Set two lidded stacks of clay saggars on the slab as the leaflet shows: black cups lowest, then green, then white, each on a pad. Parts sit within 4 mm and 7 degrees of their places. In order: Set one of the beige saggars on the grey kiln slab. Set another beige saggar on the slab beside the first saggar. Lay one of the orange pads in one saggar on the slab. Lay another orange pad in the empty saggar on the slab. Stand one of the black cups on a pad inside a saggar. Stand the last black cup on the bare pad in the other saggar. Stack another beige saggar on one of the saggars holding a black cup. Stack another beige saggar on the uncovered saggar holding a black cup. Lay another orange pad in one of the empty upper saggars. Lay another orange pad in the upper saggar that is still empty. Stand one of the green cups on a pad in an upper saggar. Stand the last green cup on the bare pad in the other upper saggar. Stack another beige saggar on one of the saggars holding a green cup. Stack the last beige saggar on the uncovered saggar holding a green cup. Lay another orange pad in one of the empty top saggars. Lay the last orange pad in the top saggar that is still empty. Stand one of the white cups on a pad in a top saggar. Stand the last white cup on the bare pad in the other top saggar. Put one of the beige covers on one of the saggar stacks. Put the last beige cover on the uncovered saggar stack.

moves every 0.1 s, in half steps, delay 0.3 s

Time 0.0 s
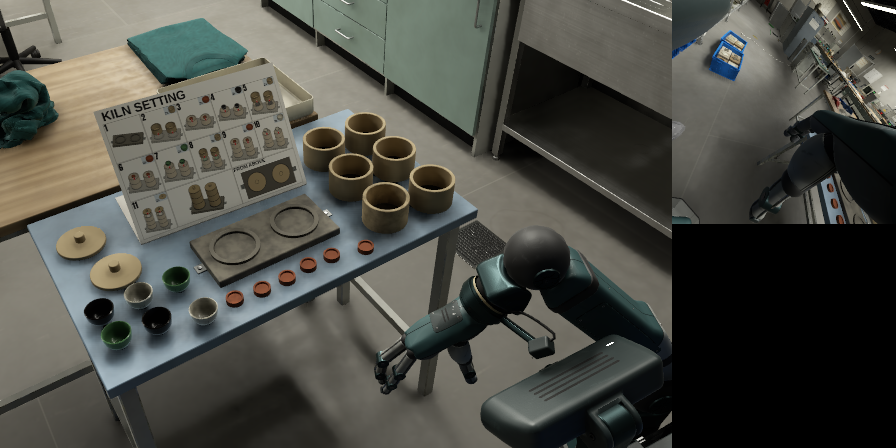C542 R529692386500600500400500491096t515488623i521606624m504606625e614709398

hold
R500498500
R500492500e500492500
R500484500e502484501
R500476500e502476501
R500470500e502470501
R500462500e502462501
R500456500e500456500
R500448500e494454498
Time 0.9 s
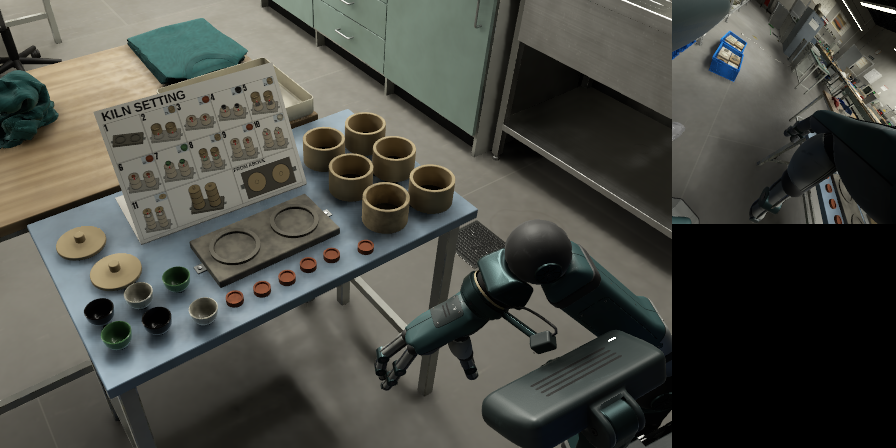C542 R529690386500600500400500491096t515488623i521606624m504606625e614706398

R500446500e490454499
R500448500e492454500
R500456500e500456500
R502458501e502456501
R502458501e502458501
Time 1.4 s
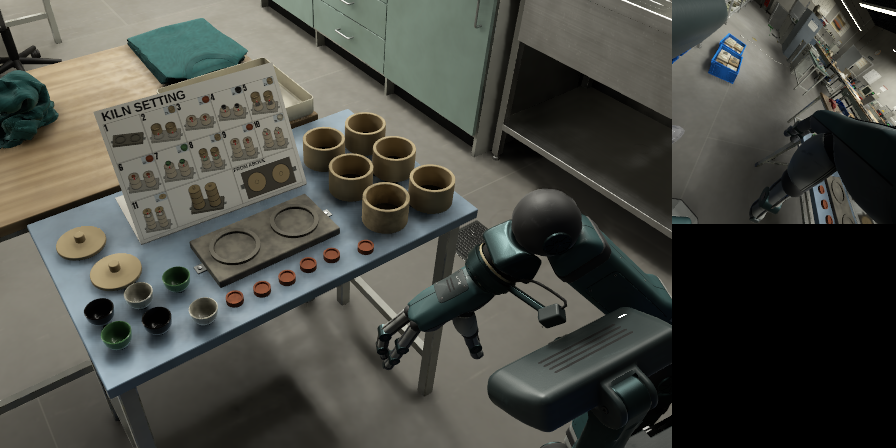C542 R529677386500600500400500491096t515488623i521606624m504606625e612695398

R500456500e498458499
R500458500e500458500
R500460500e502458501
R500458500e500458500
R500458500e500458500
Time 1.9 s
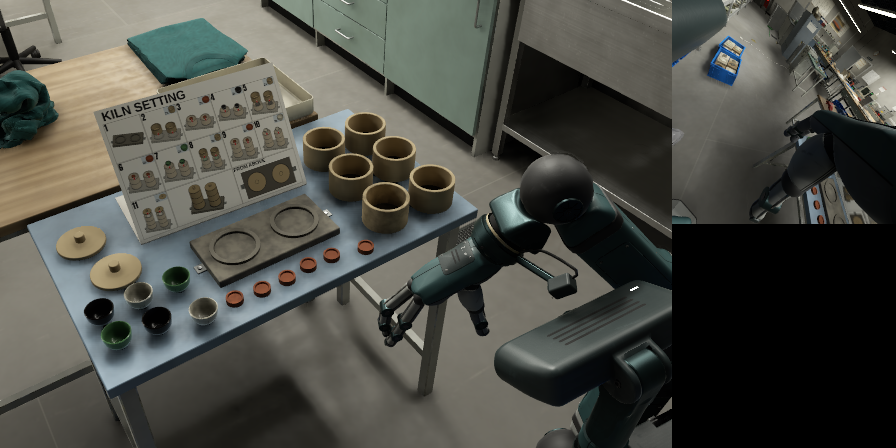C542 R529667386500600500400500491096t515488623i521606624m504606625e612684398

R500458500e500458500
R500458500e502458501
R500456500e500456500
R500456500e502456501
R500454500e500456500
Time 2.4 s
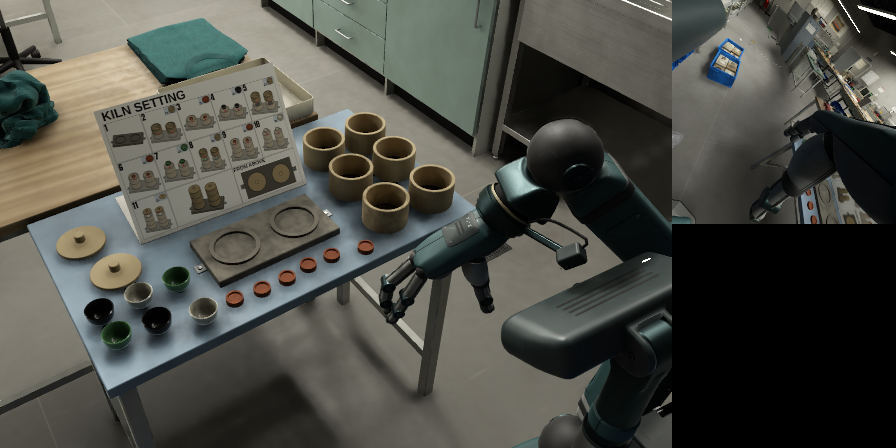C542 R529656386500600500400500491096t515488623i521606624m504606625e612673398

R500456500e502456501
R500456500e500456500
R502458501e502456501
R500458500e500458500
R500458500e502458501
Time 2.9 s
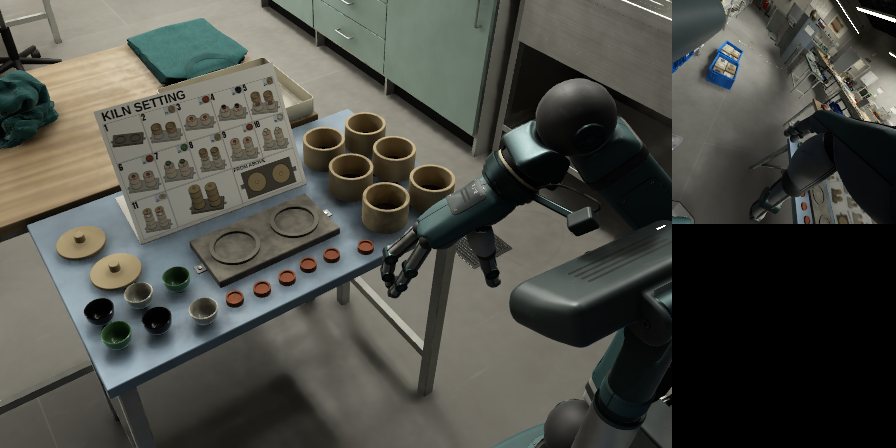C542 R529643386500600500400500491096t515488623i521606624m504606625e612661398

R500458500e500456500
R500458500e502458501
R500456500e498456499
R500456500e500456500
R500456500e502456501
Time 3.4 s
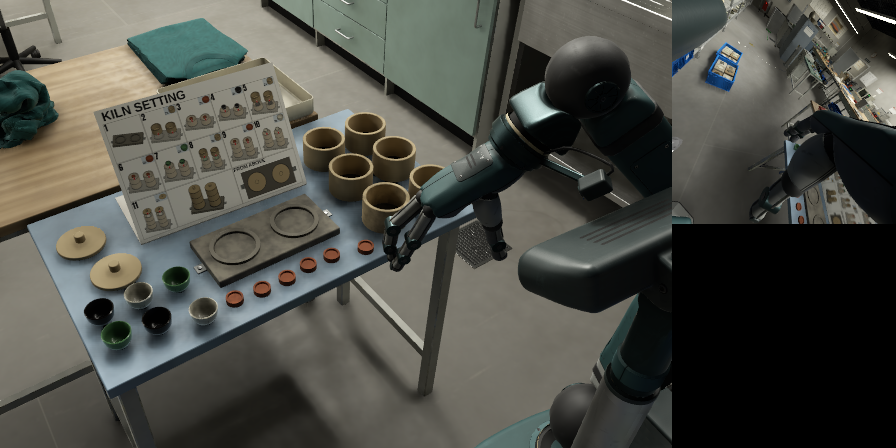C542 R529632386500600500400500491096t515488623i521606624m504606625e612650398

R500456500e502456501
R500456500e500456500
R500458500e500458500
R500458500e500458500
R500462500e504458501
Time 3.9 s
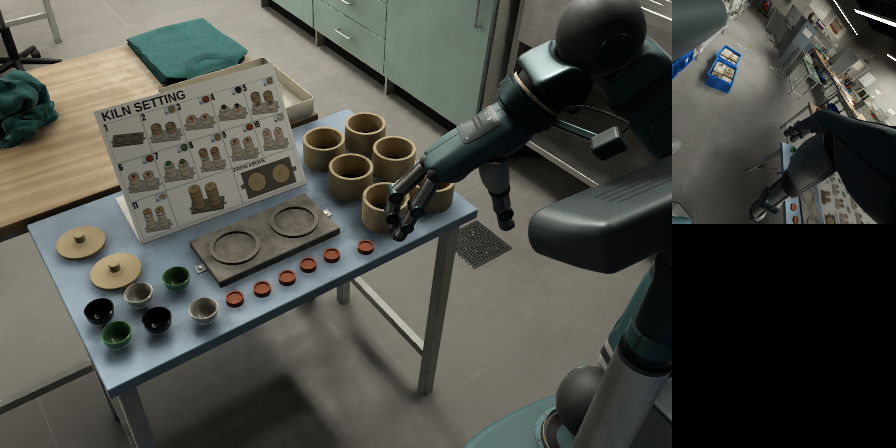C542 R529622386500600500400500491096t515488623i521606624m504606625e612638398

R500468500e512460501
R502476501e510468501
R502484501e504480501
R500492500e500494500
hold
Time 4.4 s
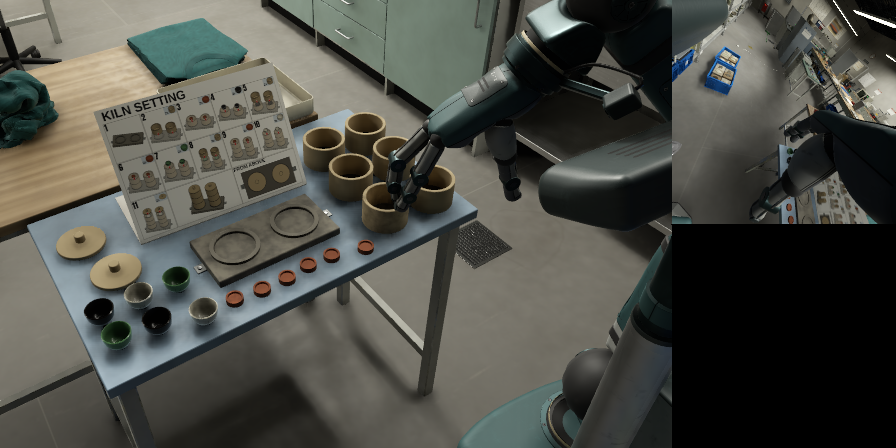C542 R529611386500600500400500491096t515488623i521606624m504606625e613628398

hold
hold
R496502507500502500500
R491506518502506501500
R483514535502512501500
R475520549500520500500
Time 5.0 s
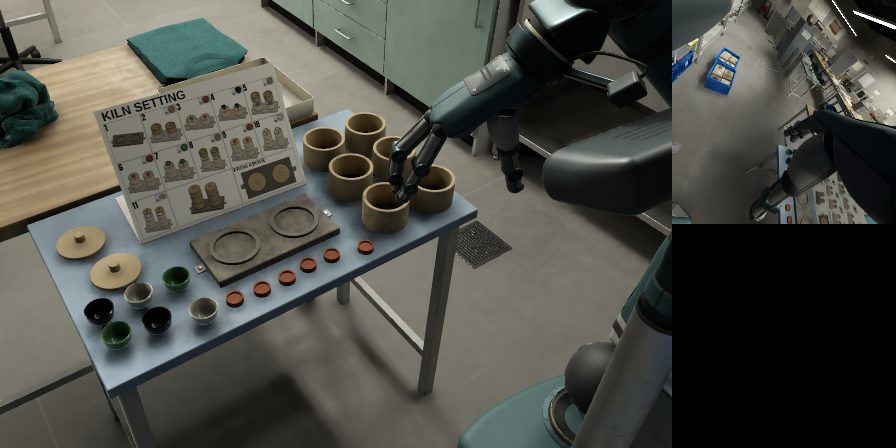C542 R529609386500600500400500491096t515488623i521606624m504606625e614625399

R466530567501526498500
R461538585500530500500
R460542595502532501500
R465542600502532501500
R468544605502532501500
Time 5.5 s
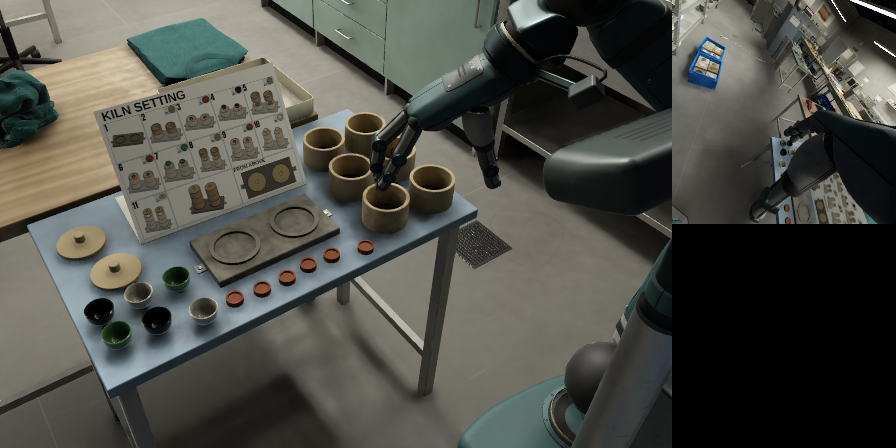C542 R524613396501600500400501504096t515488623i521606624m504606625e614625396

R474546607502532501500
R482546607502530501500
R492546610502530501500
R500546610502530501500
R508548610502528501500
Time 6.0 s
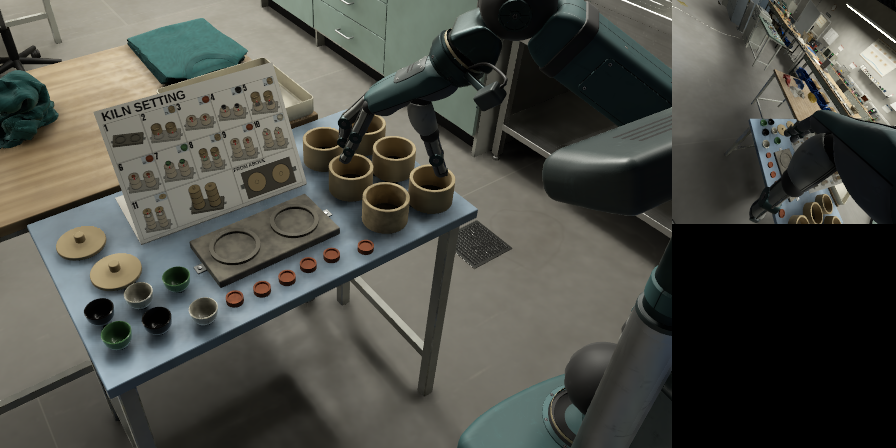C542 R515623417501600499404501529096t515488623i521606624m504606625e611625392

R515548607502528501500
R524548606502528501500
R531548603502528501500
R537550603502526501500
R542550600502526499500
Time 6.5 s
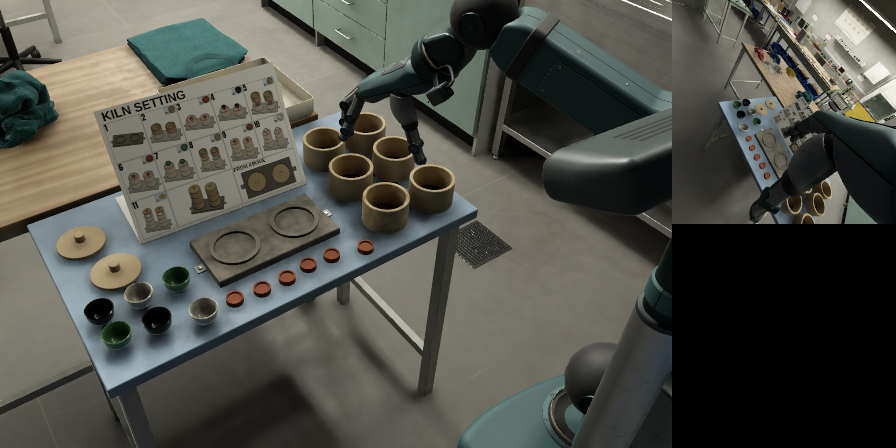C542 R514637446500600499417501555096t515488623i521606624m504606625e607624391

R549550596501526498500
R556550593500526500500
R561552591502526501500
R566550586502526501500
R572550579502526501500
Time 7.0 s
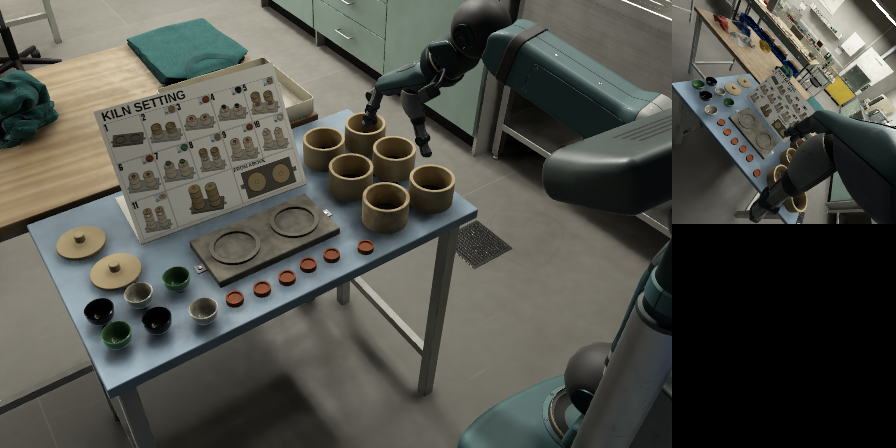C542 R521648469500600499430501572096t515488623i521606624m504606625e603624391

R578552574500526500500
R581552569501524498500
R586552564501524498500
R590552559502524499500
R593552556502526501500
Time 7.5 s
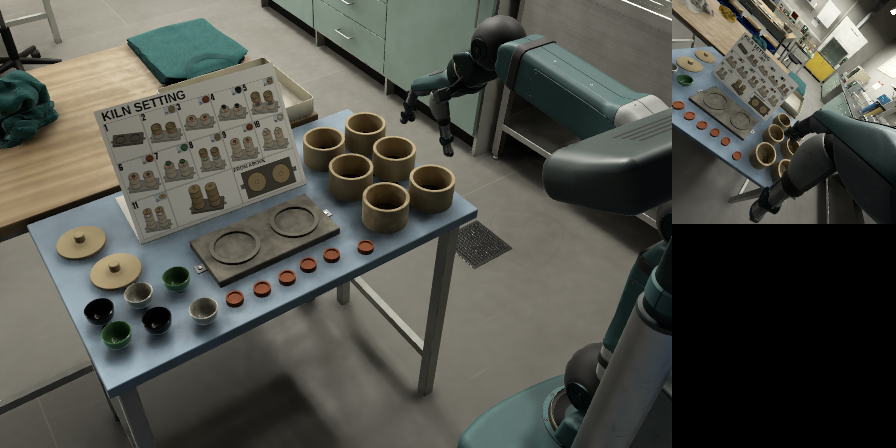C542 R536661489500600499449500586096t515488623i521606624m504606625e600623392

R592552551502526501500
R589548546501524498500
R586546541501520498500
R576540534501518498500
R567534530501516498500
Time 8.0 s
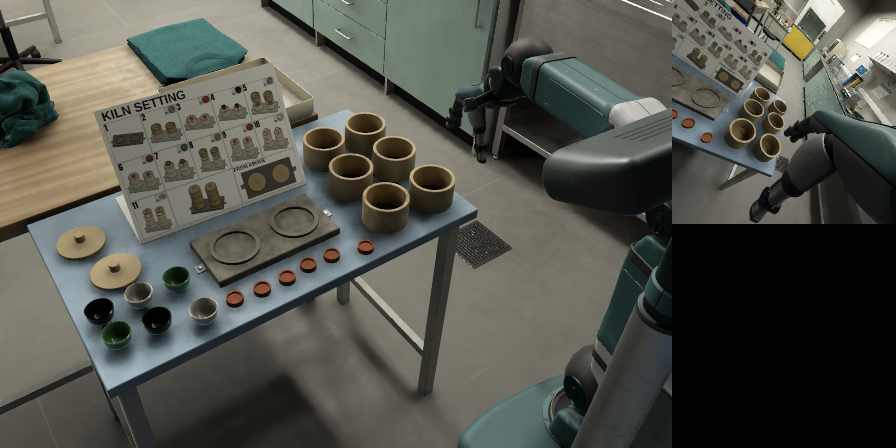C542 R560676506499600500472500596096t515488623i521606624m504606625e598623394

R554526523501512498500
R543520518501510498500
R530514512
R519508507502504501500
R510504503
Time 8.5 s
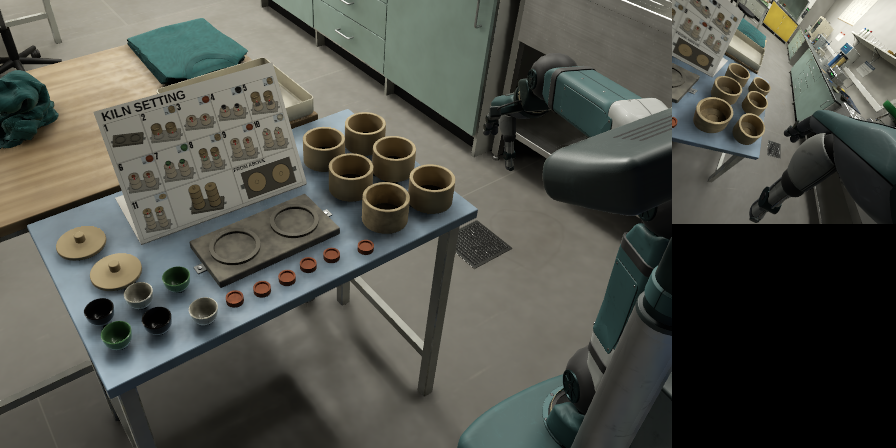C542 R576685514500600499486501599096t515488623i521606624m504606625e597623399

hold
hold
hold
hold
B501500502
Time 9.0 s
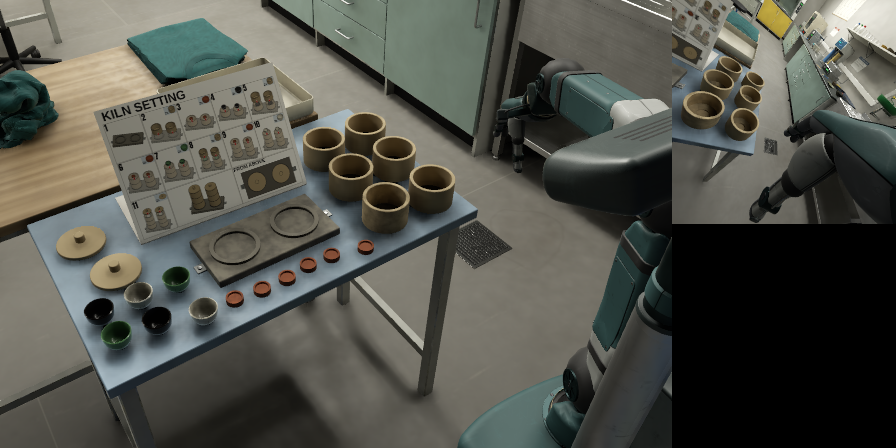C542 R581688516500600500490500600096t515488623i521606624m504606625e597623400

B504500509
B508500519
B513500529
B517501538
R498500501 B521501548
B525501556
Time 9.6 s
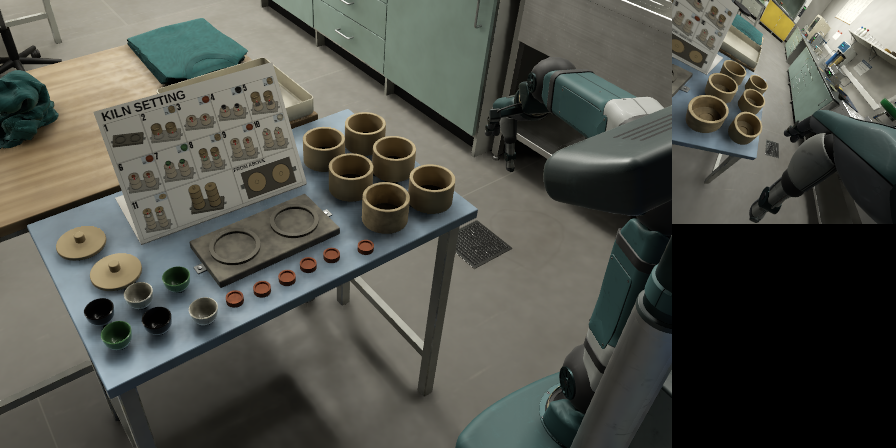C542 R576688517500600500487500599096t515488623i521606624m504606625e596623401

B529502562
B531502569
B533502574
B535503578
R498500499 B537503582
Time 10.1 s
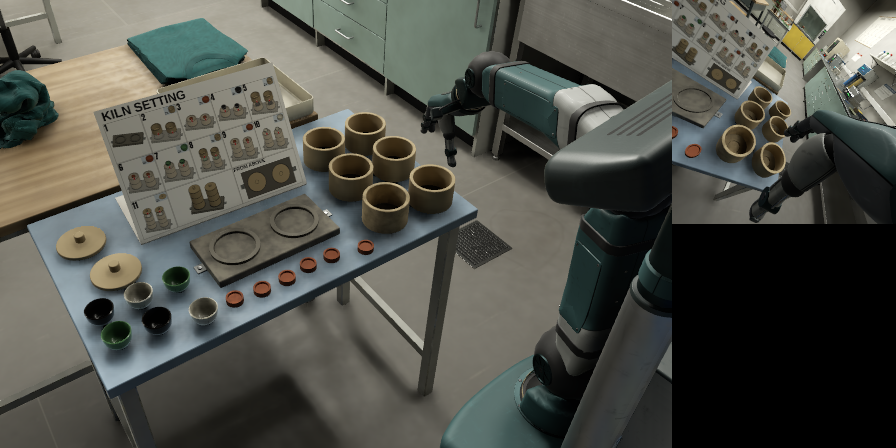C542 R544688520500600500468500595096t515488623i521606624m504606625e587623409

B538503584
B538503583
B538503584
B537503582
B536503579
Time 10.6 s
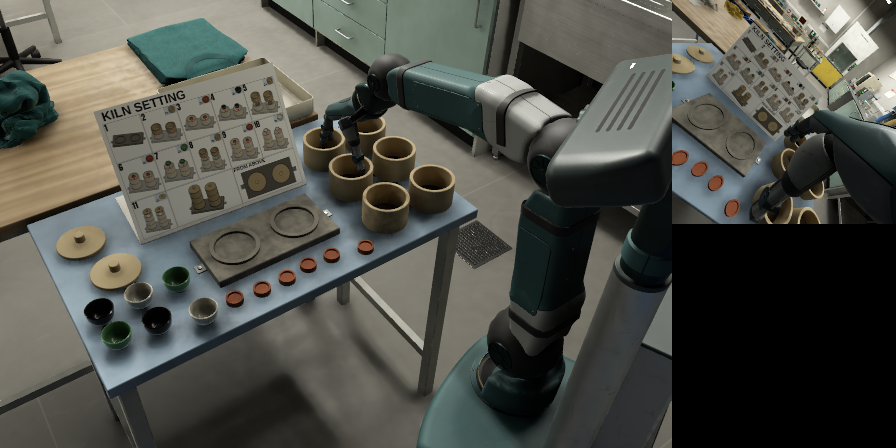C542 R496688512500600500442500581096t515488623i521606624m504606625e569623419

B534503575
B532502570
B529502563
R502500501 B525502556
B522502549
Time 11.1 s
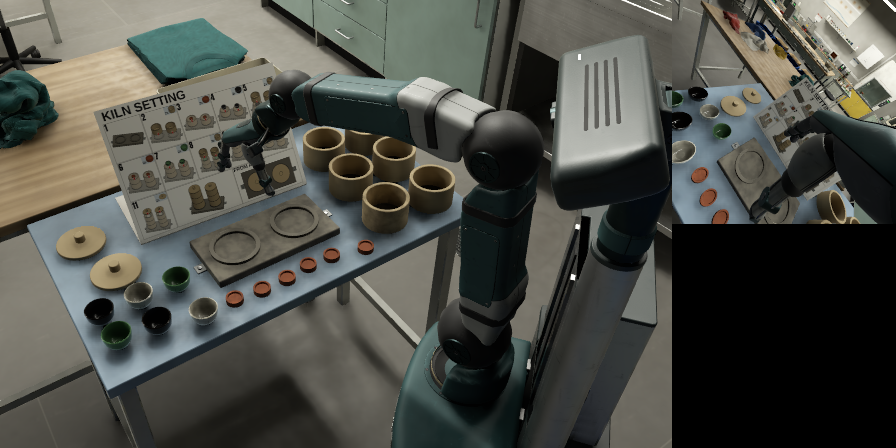C542 R457688493500600500422500563096t515488623i521606624m504606625e550623423

B518501539
B514501529
B509501521
R502498501 B504501512
R501498502500500500500
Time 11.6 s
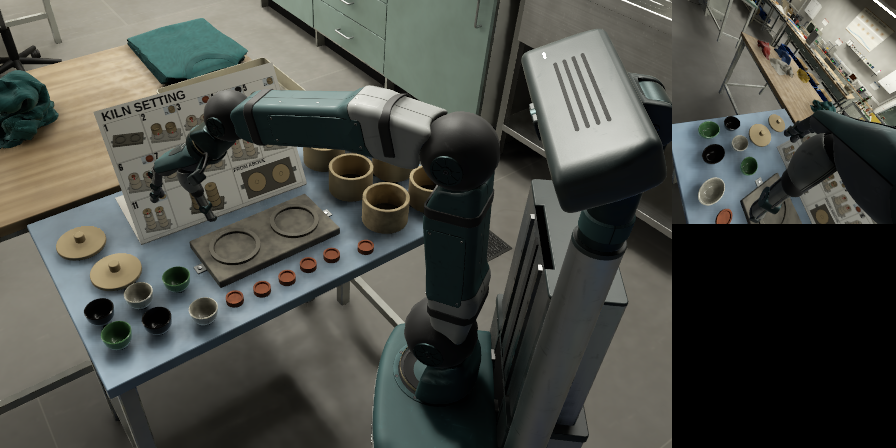C542 R431688474500600500412500547096t515488623i521606624m504606625e536623422

hold
hold
B500500500
Rt500499499i500502499
Rt500492497i500509496m500505498
